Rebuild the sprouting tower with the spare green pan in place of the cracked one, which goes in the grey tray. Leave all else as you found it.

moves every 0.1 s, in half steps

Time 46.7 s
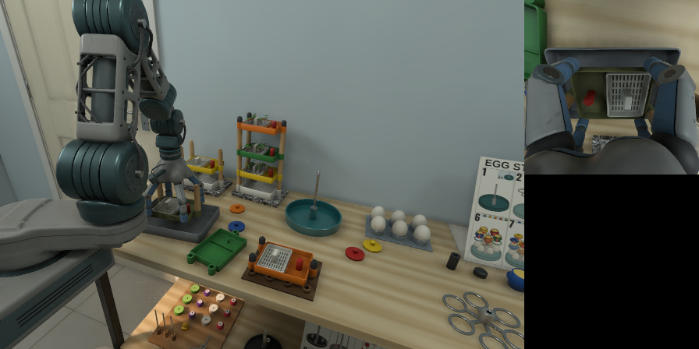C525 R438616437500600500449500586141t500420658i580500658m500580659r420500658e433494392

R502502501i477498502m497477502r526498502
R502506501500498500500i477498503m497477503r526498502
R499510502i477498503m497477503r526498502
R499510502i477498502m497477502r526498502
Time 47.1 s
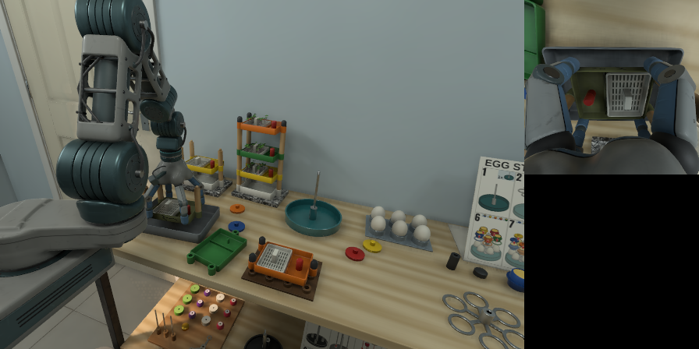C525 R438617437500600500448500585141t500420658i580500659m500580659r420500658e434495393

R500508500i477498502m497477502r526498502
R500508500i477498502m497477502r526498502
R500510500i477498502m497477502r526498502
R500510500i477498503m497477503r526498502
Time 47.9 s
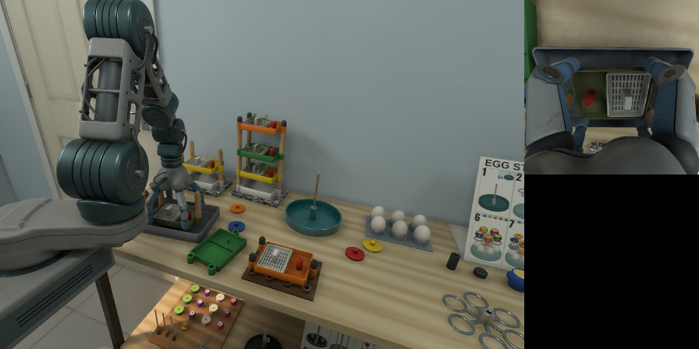C525 R438622437500600500448500585141t500420658i580500658m500580659r420500658e434497398

R500508500t499517502i477498502m497477502r526498502
R500510500t499517502i477498502m497477502r526498502
R500510500t499517502i477498502m497477502r526498502
R500510500t499517502i477498503m496477503r527498502
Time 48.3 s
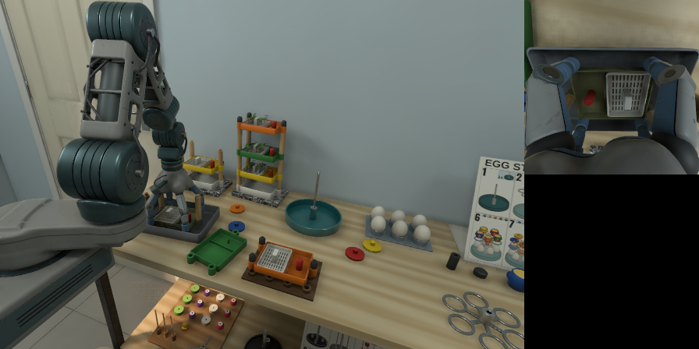C525 R438624437500600500448500585141t500420658i580500658m500580659r420500658e434498400

R500508500t499517502i477498503m496477503r527498502
R500508500t499517502i477498503m496477503r527498502
R500506500t499517502i477498502m496477502r527498502
R500498500t499517502i477498502m496477502r527498502
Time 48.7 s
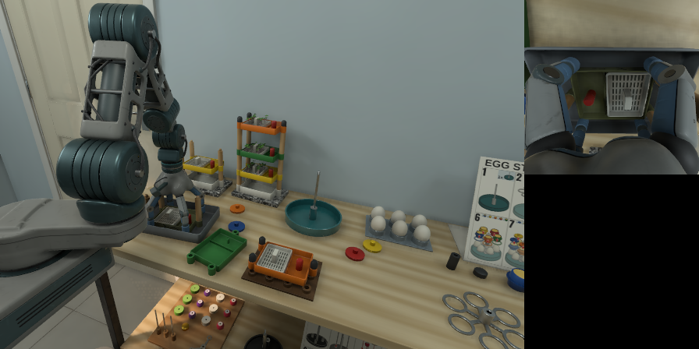C525 R438625437500600500448500585141t500420658i580500658m500580659r420500658e434498401

Rt499517502i477498502m496477502r527498502
R500500500t499517502i477498503m496477503r527498502
Rt499517502i477498503m496477503r527498502
Rt499517502i477497503m496477503r527498502
Rt499517502i477497502m496477502r527498502
Rt499516502i478498502m496478502r525498502
Rt500508501i490499502m498490502r512499502
Rt500499500i501500500m500501500r499500500
R498498499t500498500i502500500m500502500r498500500
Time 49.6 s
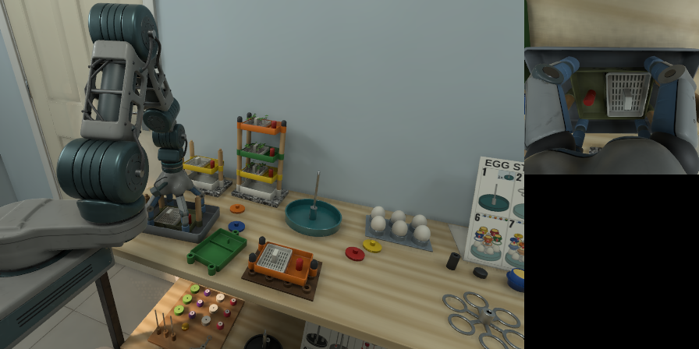C525 R438625437500600500448500585144t500419657i582500658m500582658r418500658e434498401

Rt500496500i504500500m500504500r496500500
R500492500t500493500i506500500m500506500r495500500
R500482500t500493500i507500500m500507500r494500500
R500466500t500496500i503500499m500504499r497500500
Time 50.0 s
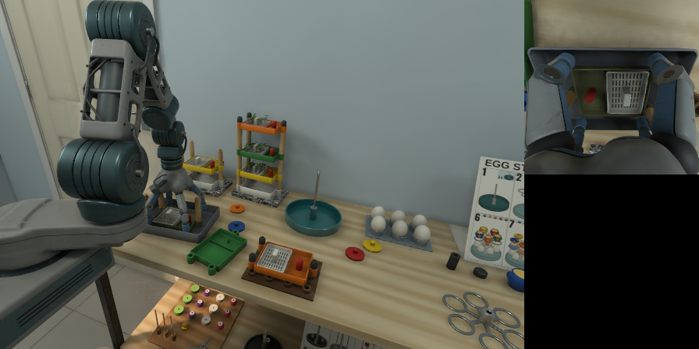C525 R438623437500600500448500585158t500411657i589500658m500589658r412500658e434497399

R500450500t500499500m500500499
R500440500t500501500
R500434500
R500432500
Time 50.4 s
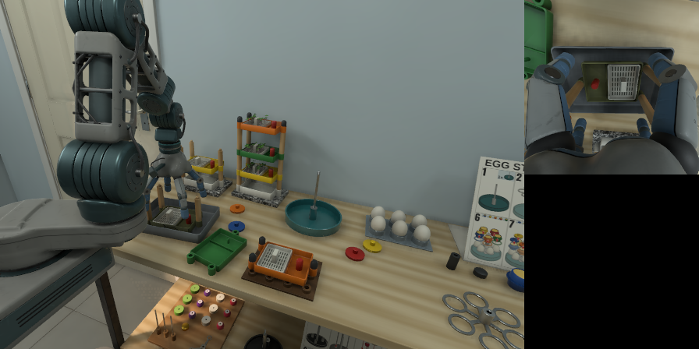C525 R438609437500600500448500585157t500412657i588500657m500588658r412500658e433493389

R500434500t500501500i499500500m500499500
R500444500t500505500i495500500m500495500r504500500
R500460500499502502500t500506500i493500500m500494500r505500500
R500476500499508502500t500512500i488500500m500488500r511500500
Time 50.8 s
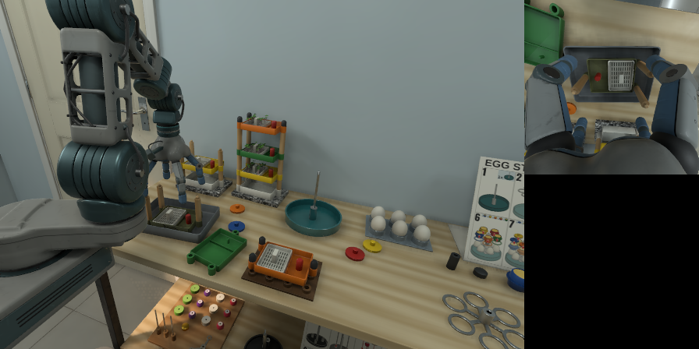C525 R438598437500600500449500586146t500417658i583500657m500583658r416500658e432490380

R499484502500516500500t500512500i488500500m500489500r511500500
R494488501500524500500t500512500i488500500m500489500r510500500
R492490502500530500500t500512500i488500500m500489500r510500499
R492494502500534500500t500512500i488500500m500489500r510500500
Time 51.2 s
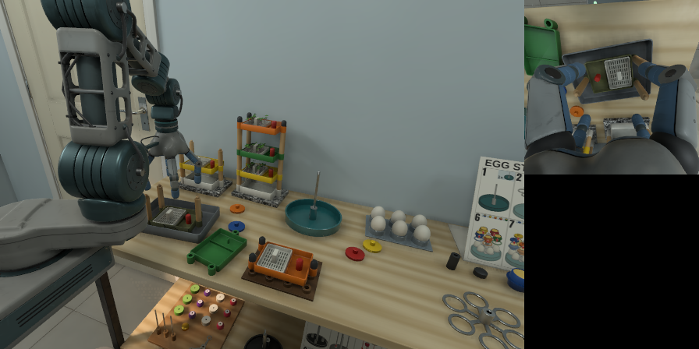C525 R437596437500600500467500594117t500433658i568500658m500569658r429500658e432490378

R491496503500536500500t500512500i488500500m500489500r511500500
R489498502500536500500t500512500i488500500m500489500r512500500
R489500502500536500500t500512500i488500500m500489500r511500500
R488502504499536502500t500512500i488500500m500488500r511500500
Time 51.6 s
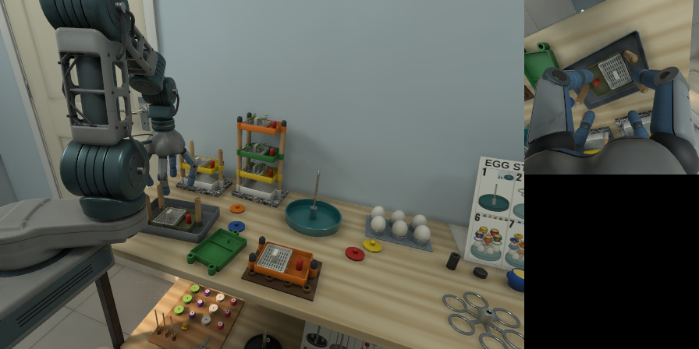C525 R435596438500600500494500600089t500448658i554500658m500556658r441500658e431490378

R488504504499534502500t500512500i488500500m500488500r512500500
R491506503500532500500t500512500i488500500m500488500r512500500
R493508503500530500500t500513500i488500500m500488500r512500500
R493508503500524500500t500513500i487500500m500487500r513500500
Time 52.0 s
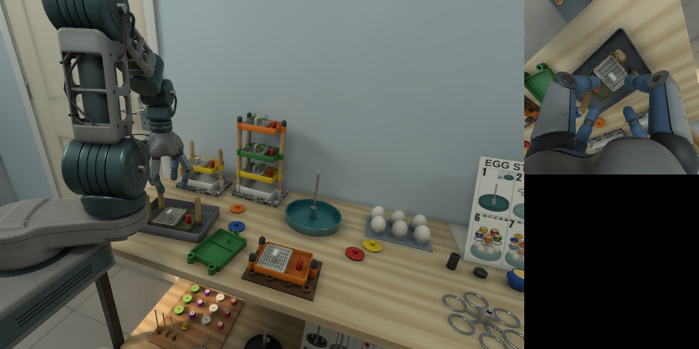C525 R433597439500600500518500598060t500463658i540500658m500542658r455500658e430490380

R494508501500516500500t500513500i488500500m500487500r513500500
R497506501502510501500t500506500i487500500m500487500r513500500
Rt500504500i494500500m500494500r513500500
R500500500500500500500i495500500m500494500r506500500
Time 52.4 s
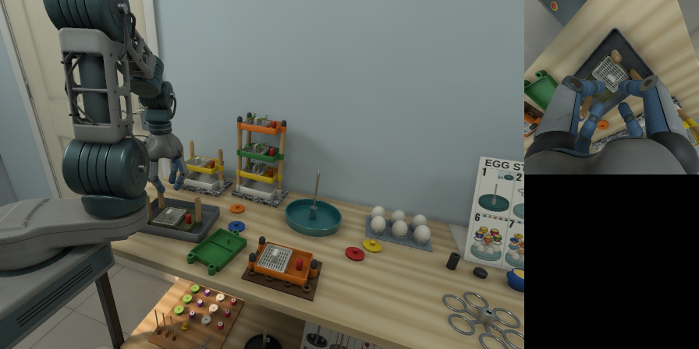C525 R432598439500600500524500597038t500473658i528500658m500530658r470500658e430490381

Ri499500499m500498499r503500499
Rt500504499i493500498m500493498r505500498
R500512500t500501500i499500500m500497500r503500500
R498530499r502500500
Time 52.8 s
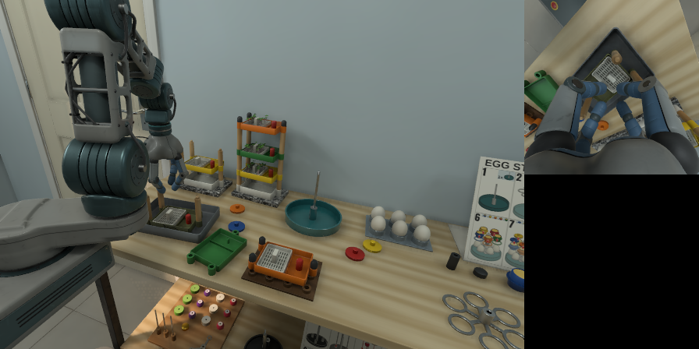C525 R432600439500600500524500597031t500475657i525500657m500525657r474500657e430490382

R498550499500498500500
R498564499t500499500
R499568497
R500568500e504522553
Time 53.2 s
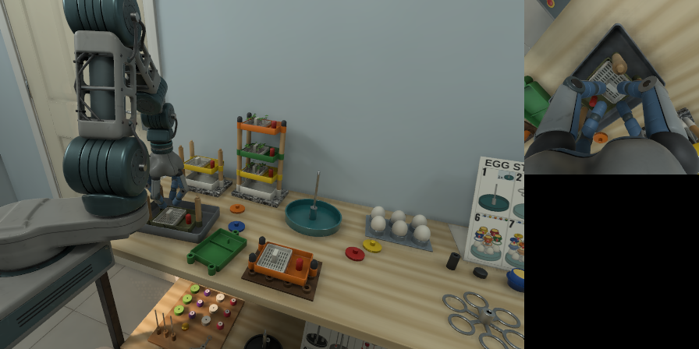C525 R432614439500600500523500597032t500474658i526500657m500526658r474500657e430492392

R500558500501500498500
R501542498t500502500i499500500m500498500r501500500
R500526500t500512500i488500500m500487500r512500500
R500514500t500512500
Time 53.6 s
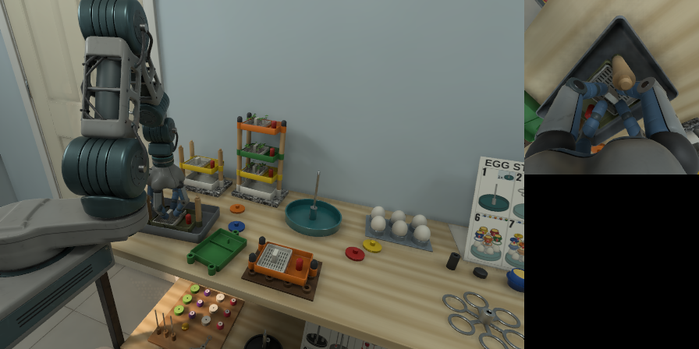C525 R432622439500600500523500597022t500479658i521500658m500521658r479500658e431496400

R500506500t500511500i488500500m500489500r512500500
Rt500503497i499500498m500494496r501500498
Rt500506495i496500496m500487492r504500496
Rt500510493i491500493m500481488r509500493
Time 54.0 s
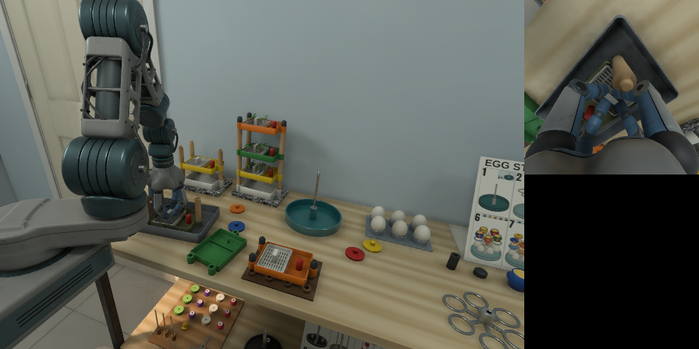C525 R432622439500600500523500597021t500480658i514500656m500520658r485500656e431496400

Ri491500494m500482490r509500494
R500494500i493500496m500483491
R500480500r506500496
R504460498
